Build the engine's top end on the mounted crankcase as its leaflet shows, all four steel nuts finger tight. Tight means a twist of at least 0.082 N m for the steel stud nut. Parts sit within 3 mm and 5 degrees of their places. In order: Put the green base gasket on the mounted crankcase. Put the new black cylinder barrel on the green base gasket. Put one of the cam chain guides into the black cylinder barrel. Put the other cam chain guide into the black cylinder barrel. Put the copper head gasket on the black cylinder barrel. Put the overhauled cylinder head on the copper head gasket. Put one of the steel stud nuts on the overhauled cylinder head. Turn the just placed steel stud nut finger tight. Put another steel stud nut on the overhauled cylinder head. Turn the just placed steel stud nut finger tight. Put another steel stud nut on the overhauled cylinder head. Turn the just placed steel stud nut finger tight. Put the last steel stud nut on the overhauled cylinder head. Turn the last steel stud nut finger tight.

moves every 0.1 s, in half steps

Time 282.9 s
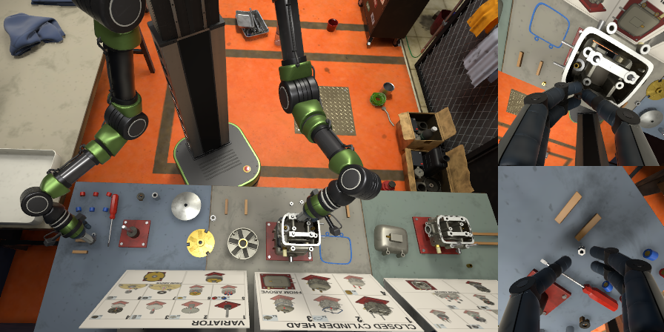C566 R371757299500600500426500567025t500478645i512520647m488520647e412697378 L556708302501600500404501472000t500509645i512493646m488493646e548672387

hold
hold
hold
hold
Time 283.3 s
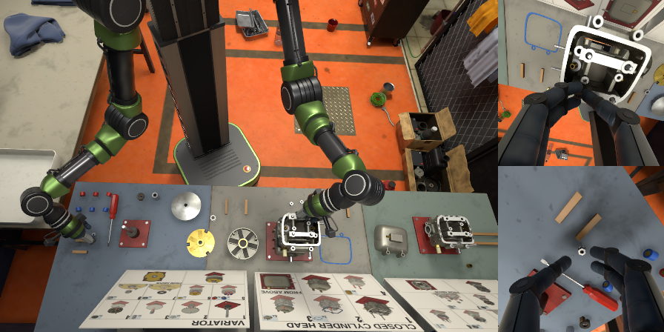C566 R371757299500600500426500567025t500478645i512520647m488520647e413697378 L556708302500600501401500485000t500509645i512493646m488493646e548670386

L502498504
hold
hold
hold
L502498504
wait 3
Lt500492496i500505498m500504498
Lt500498499i500501499m500501499
Lt500501500i500499500m500499500
Lt500502500i500498500m500498500
Lt500503500i500496500m500496500
